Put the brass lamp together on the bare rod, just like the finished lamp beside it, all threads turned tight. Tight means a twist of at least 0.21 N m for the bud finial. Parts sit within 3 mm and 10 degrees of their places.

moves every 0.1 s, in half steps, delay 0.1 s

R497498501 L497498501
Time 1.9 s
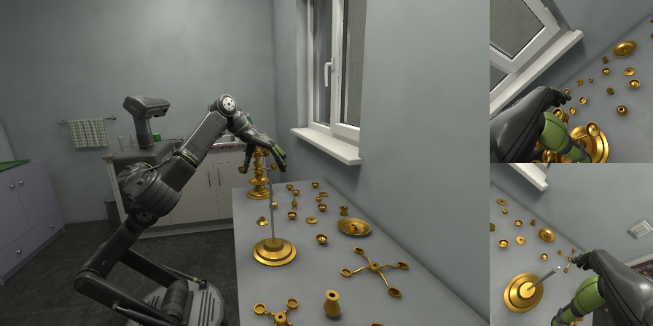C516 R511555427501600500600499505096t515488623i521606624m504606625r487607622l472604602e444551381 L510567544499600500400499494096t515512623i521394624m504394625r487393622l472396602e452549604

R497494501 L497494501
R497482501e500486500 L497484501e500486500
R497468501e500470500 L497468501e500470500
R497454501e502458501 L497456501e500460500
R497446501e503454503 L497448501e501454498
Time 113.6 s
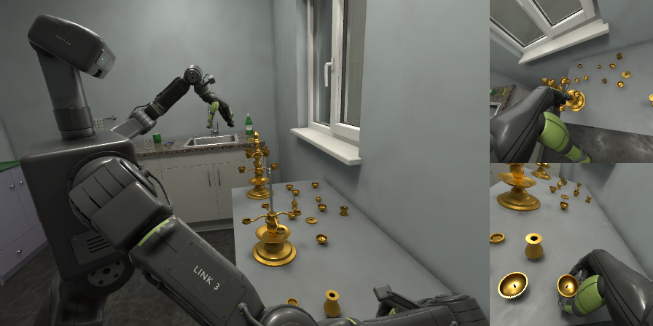C516 R569632351470595512534499594025t515517625i515572626m507543574r490540566l479539560e507577305 L472528503494599492423490437096t515512623i521394624m504394625r487393622l472396602e391517498

Rt500514498i501487497
Rm500500497r500500497l501500497
Rt501514497i502487497m500500497r500500497
Rm500500497l501501498
Rt501513498m500500497r500500497l500501498
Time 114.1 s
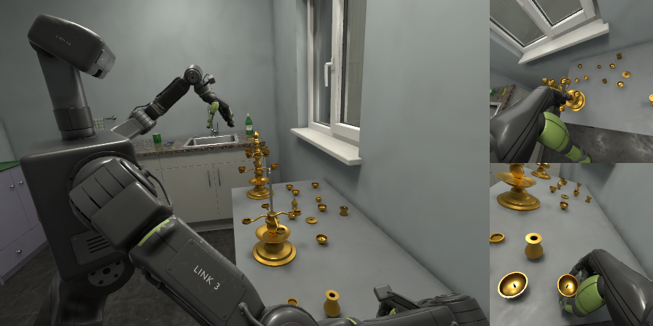C516 R569633351470595512534499594023t515519624i515571625m507543569r490540561l479539556e507577306 L472528503494599492423490437096t515512623i521394624m504394625r487393622l472396602e391517498

hold
R496494499m500500497r500501497l500500498
R496490499
R498486499i501487497m500500497r500501498l500501498
R497484501
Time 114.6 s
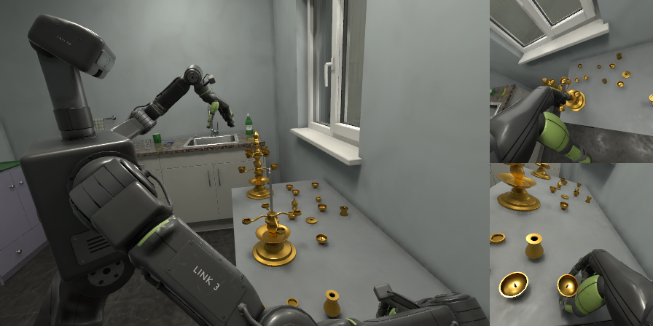C516 R569632351470595512534499594023t515519624i516570625m507543565r490541558l479540553e506577305 L472528503494599492423490437096t515512623i521394624m504394625r487393622l472396602e391517498

R497482501
R497478501m500501499r500501499l500501499
R497472510
R496466520
R490462539
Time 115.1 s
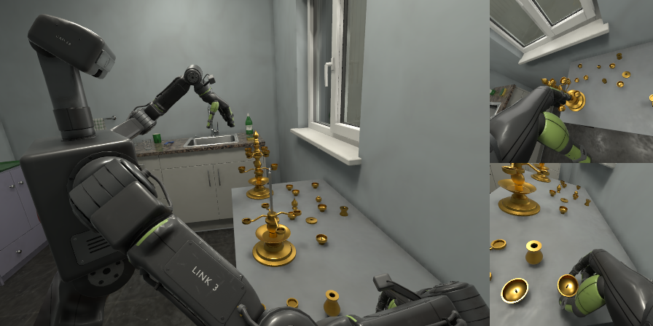C516 R569626353470595512534499594023t515519624i515570625m507544563r490542556l478542551e506576303 L472528502494599492423490437096t515512623i521394624m504394625r487393622l472396602e391517498

R485460560
R480460582499500502500
R478460594
R474462599
R474460599
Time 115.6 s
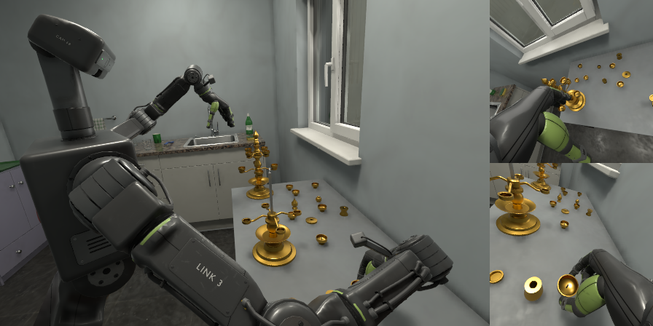C516 R565617372469594512534499594023t515519624i515570625m507544563r490542556l478542551e508577307 L472528503494599492423490437096t515512623i521394624m504394625r487393622l472396602e391517498

R474458599500502500500
R474456599
R472454598
R473454596
R473454596
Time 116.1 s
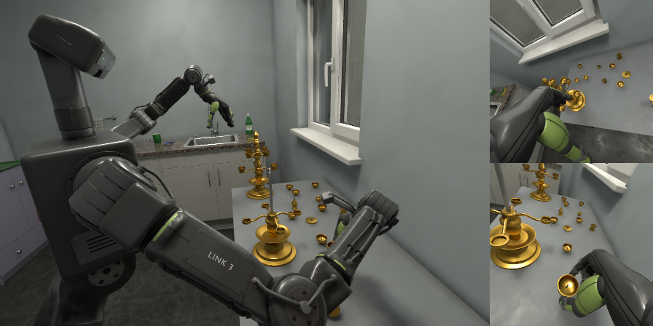C516 R558606399469594512535500594023t515519624i515570625m507544563r490542556l478542551e511578320 L472528503494599492423490437096t515512623i521394624m504394625r487393622l472396602e391517498

R473454596500502500500
R472456594
R473458590
R476464579
R478470567500502500500
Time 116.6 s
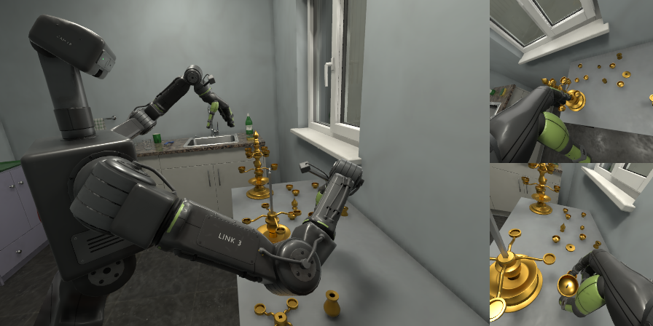C516 R551595425469594512535500594023t515519624i515570625m507544563r490542556l478542551e515574338 L472528503494599492423490437096t515512623i521394624m504394625r487393622l472396602e391517498

R482480549
R487486534e504486527
R493492516
hold
hold
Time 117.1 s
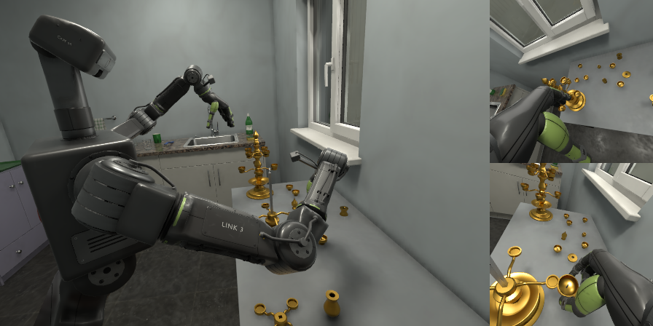C516 R548591435468594512536500593023t515519624i515570625m507544563r490542556l478542551e515571348 L472528503494599492423490437096t515512623i521394624m504394625r487393622l472396602e391517498

hold
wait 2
R499498496
hold
R499498496
hold
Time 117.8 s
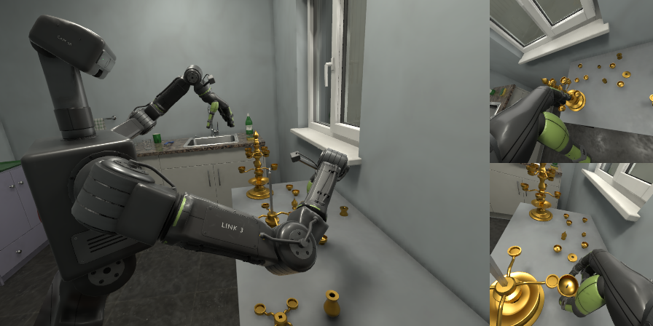C516 R548591435468594512536500593023t515519624i515570625m507544563r490542556l478542551e515571347 L472528503494599492423490437096t515512623i521394624m504394625r487393622l472396602e391517498

hold
R490498505
R482498511502500501500
R475500517503500499500
R475502519503500499500
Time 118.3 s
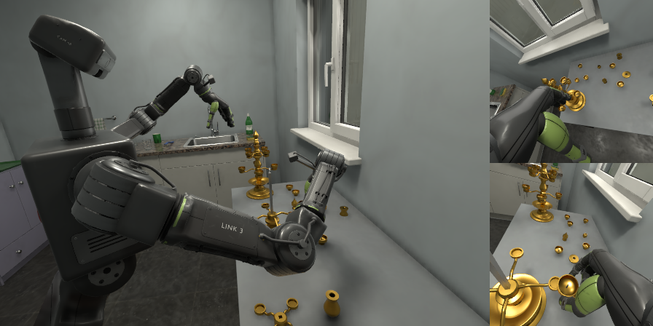C516 R546591437468594513536499593023t515519624i515570625m507544563r490542556l478542551e515572348 L472528503494599492423490437096t515512623i521394624m504394625r487393622l472396602e391517498

R475504517503500499500
R479504514504500499500
R487504506
R496506501
R501510498
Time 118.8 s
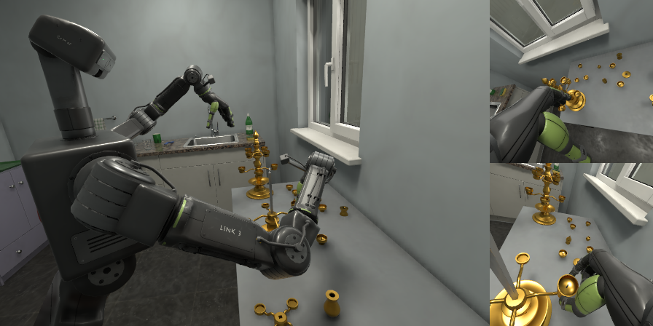C516 R541593441469594515536497593023t515519624i515570625m507544563r490542556l478542551e513575349 L472528503494599492423490437096t515512623i521394624m504394625r487393622l472396602e391517498

R499514496
R500512494
R501508492
R501504490
R499500489
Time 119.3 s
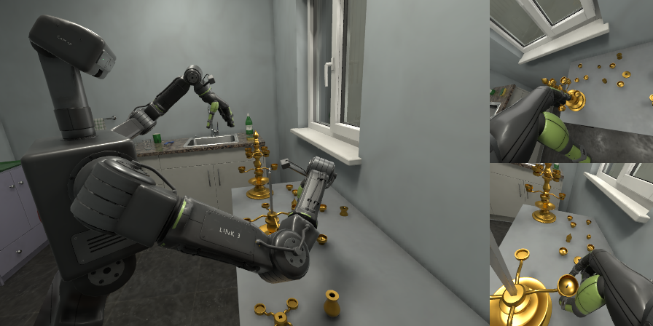C516 R541597440469594515536497593023t515519624i515570625m507544563r490542556l478542551e512576348 L472528503494599492423490437096t515512623i521394624m504394625r487393622l472396602e391517498

R499498491
R499498496
hold
hold
Rt501510498i501491498r499501500
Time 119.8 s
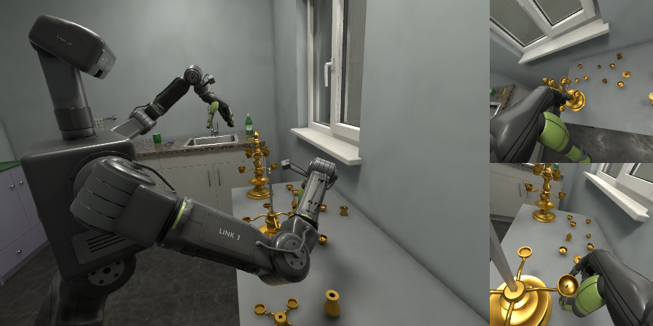C516 R542597439469594515536497593023t515519624i515570625m507544563r490542556l478542551e512576347 L472528503494599492423490437096t515512623i521394624m504394625r487393622l472396602e391517498

Rt500504500i500497500r500501500
Rt500499500i500501500r500499500
Rt500497500i500503500r500499500
Rt500495500i500505500
Rt500488500i500514500m500499505r500499504l500498503
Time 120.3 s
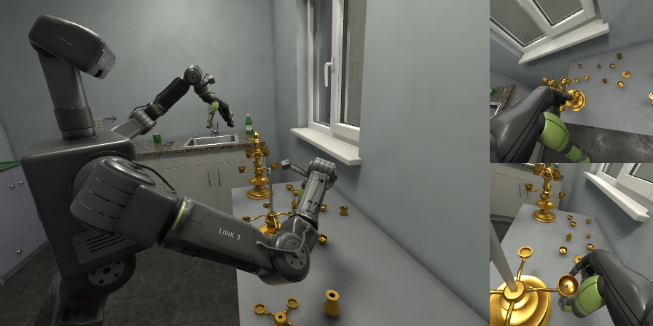C516 R542597439469594515536497593027t514517624i515573625m507544563r490542556l478542551e512576347 L472528503494599492423490437096t515512623i521394624m504394625r487393622l472396602e391517498

Rt500492500i500511500m500499506l500499503
Rm500500506r500499507l501498505
Rt501500500m500500506l501499503
Rm500500505r500500504
Rr500500502l500500502
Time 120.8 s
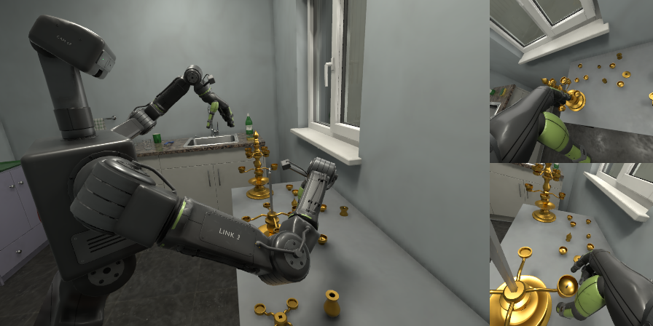C516 R541597439469594515536497593041t515508624i515585625m507543572r490540564l479540556e512576347 L472528503494599492423490437096t515512623i521394624m504394625r487393622l472396602e391517498

Rr500500502
R499496497l500500502
R504488495500502500500
R509474492500506500500l500500501
R518460489500510500500
R528448486498512499500
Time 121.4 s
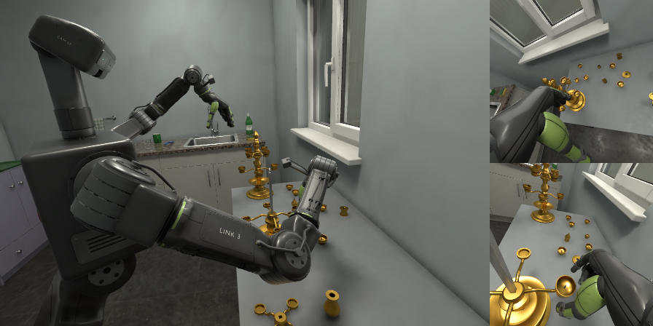C516 R542594438469594515538497593041t515508625i515585625m507543574r490540566l478540559e513576347 L472528503494599492423490437096t515512623i521394624m504394625r487393622l472396602e391517498

R538434479498514499500l501499501
R547424471500516500500
R555418467500518500500
R557416466500516500500
R558416464500516500500
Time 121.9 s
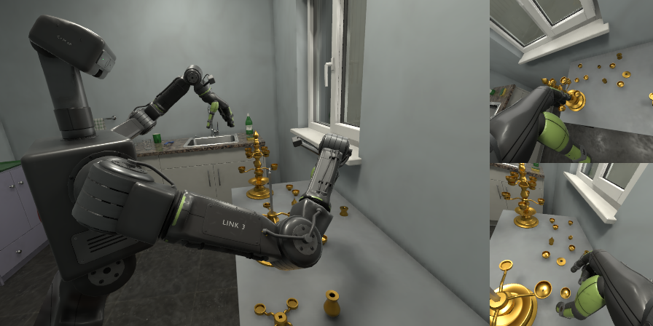C516 R554577433472594519550498586041t515508625i515585625m507543574r490540566l479539560e518566346 L472528503494599492423490437096t515512623i521394624m504394625r487393622l472396602e391517498

R559416462500516500500
R559416460498516499500
R557416460498514499500
R555418459501514498500
R553422459501514498500
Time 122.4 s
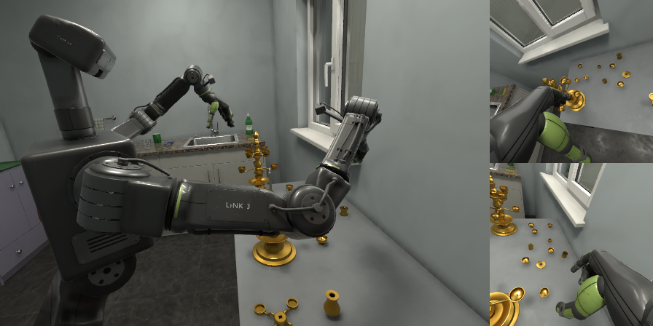C516 R570555423474594522562498578041t515508625i515585625m507543574r490540566l479539560e524550347 L472528503494599492423490437096t515512623i521394624m504394625r487393622l472396602e391517498

R547430460500512500500
R539438464500510500500
R528452471500508500500
R519464479499506497500
R510480489
